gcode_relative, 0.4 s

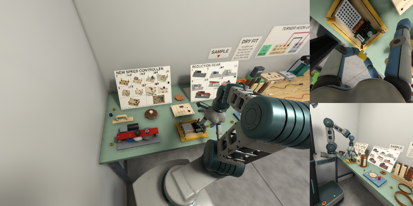R 258 -308 102, 0 0 -100, -18 -98 0, 25, tips 0 -21 158, 117 0 145, 0 23 157, -117 0 145. Base. Camera 16 133 698, 65 -26 -72, -37 -93 0

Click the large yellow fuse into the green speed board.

G91 G1 X-13.6 Y7.6 Z-15.2 A0.0 B0.0 C0.0 S10.0
